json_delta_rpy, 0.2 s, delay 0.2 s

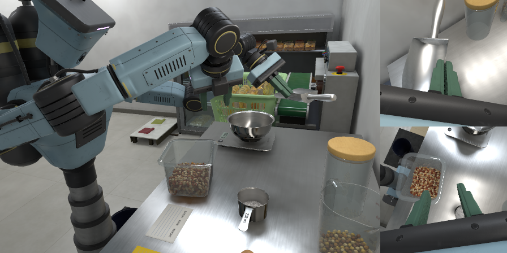R 515 8 285, -20 51 -84, 84 52 12, 46. L 665 257 247, 72 -15 -67, -55 -73 -42, 2. Camera 726 -614 498, -38 84 -38, 92 39 -7

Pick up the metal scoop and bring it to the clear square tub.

{"right": {"position": {"x": 12.3, "y": -7.7, "z": 6.4}, "rotation": {"roll": 2.6, "pitch": 3.8, "yaw": -6.5}}, "left": {"position": {"x": -30.9, "y": -26.0, "z": 0.1}, "rotation": {"roll": -0.1, "pitch": -1.8, "yaw": -7.8}, "grip": 0.00}}
